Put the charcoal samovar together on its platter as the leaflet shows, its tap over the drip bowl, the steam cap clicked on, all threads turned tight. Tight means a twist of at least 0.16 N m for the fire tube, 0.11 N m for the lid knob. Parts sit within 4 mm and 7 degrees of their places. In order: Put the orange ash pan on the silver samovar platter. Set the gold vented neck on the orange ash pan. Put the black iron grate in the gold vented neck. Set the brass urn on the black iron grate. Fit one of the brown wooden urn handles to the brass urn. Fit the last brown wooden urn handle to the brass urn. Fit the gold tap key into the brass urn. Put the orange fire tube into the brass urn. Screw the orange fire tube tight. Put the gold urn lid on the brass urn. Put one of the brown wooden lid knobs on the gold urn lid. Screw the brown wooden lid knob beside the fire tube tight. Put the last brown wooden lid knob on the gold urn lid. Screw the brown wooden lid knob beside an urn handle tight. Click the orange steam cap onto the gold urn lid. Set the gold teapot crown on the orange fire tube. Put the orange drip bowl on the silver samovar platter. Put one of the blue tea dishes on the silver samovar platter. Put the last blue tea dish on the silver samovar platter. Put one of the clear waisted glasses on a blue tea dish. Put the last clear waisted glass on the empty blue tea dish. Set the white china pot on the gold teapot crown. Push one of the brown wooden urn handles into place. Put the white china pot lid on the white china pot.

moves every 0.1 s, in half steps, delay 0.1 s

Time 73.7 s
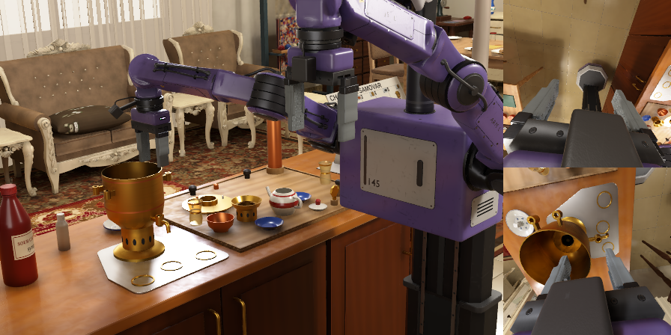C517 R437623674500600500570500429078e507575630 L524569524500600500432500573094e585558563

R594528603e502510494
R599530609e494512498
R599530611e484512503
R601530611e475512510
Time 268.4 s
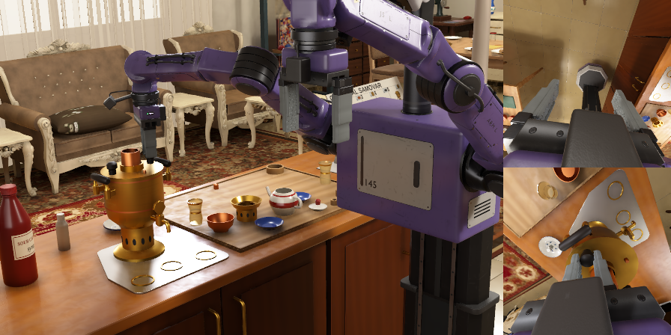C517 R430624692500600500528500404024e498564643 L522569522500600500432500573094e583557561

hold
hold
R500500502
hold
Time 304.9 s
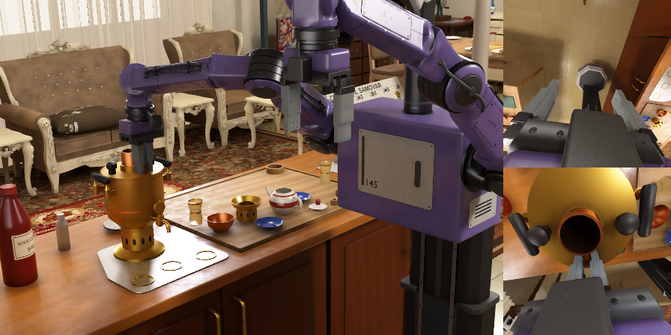C517 R429628672499600500572501570015e505565637 L523569522500600500432500573094e583557561

R498502500
R500498500
R500496500
hold
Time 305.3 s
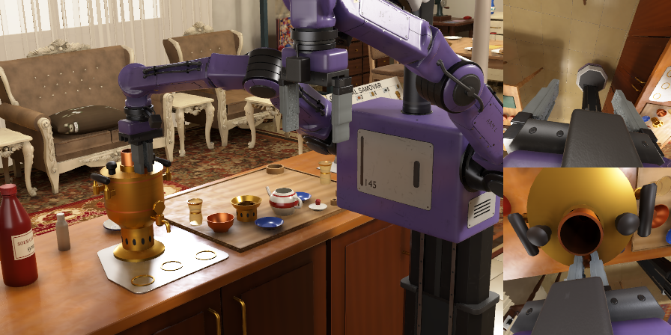C517 R429628672500600500572500570015e505564637 L522569523500600500432500573094e583557561

hold
hold
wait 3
R504498500502496500500
R506498502502494500500
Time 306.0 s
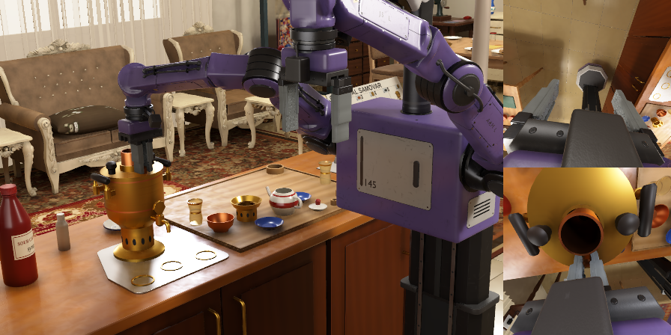C517 R429628672500600500572500570015e505564637 L522569523500600500432500573094e583557561

R508498501500490500500
R510498501500490500500
R508498501500492500500
hold
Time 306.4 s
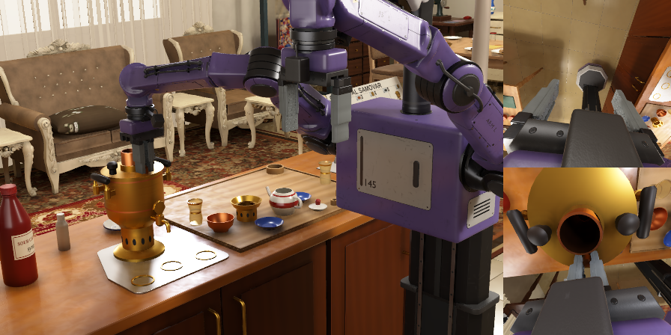C517 R430628673500600500569500573015e505564637 L522569523500600500432500573094e583557561

hold
hold
R502498498500500500500
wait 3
R504498500500500500510
R504498500500500500509
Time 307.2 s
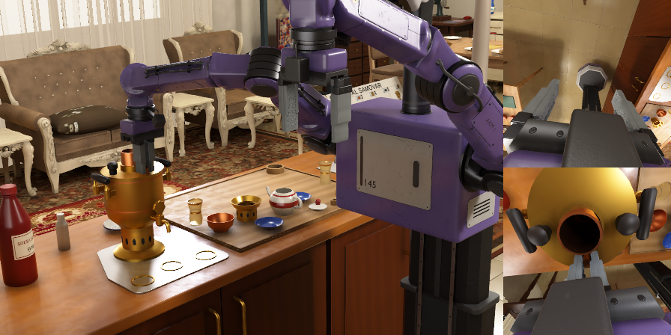C517 R430628673499600500568501574015e506564637 L522569523500600500432500573094e583557561

R502498500
R500484500
R500464500500500498500
R504442504
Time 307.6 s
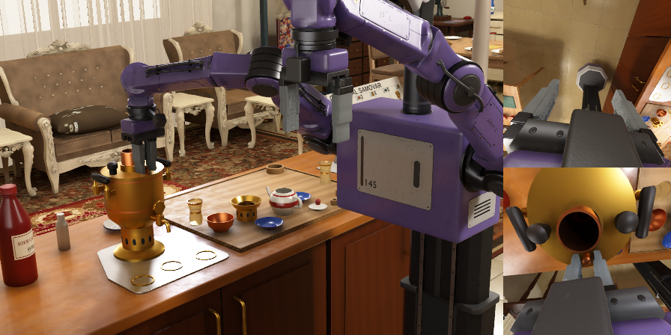C517 R430628673499600500568501574024e506563637 L522569522500600500432500573094e583557561

R511432509500502498540
R526446524500506500540e519480509
R544472545500512500540e522486500
R567498569500518500530e525490492
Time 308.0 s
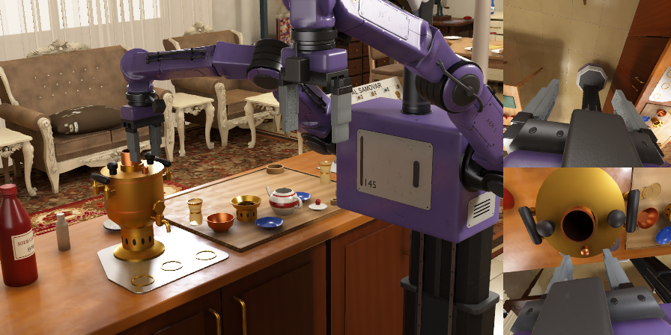C517 R431619674500600500568500573064e508560640 L522569522500600500432500573094e583557561

R585514588500524500500e525490492
R598522603500526500500e524490494
R605524608502528500500e518492499
R609526610502528498500e510492503
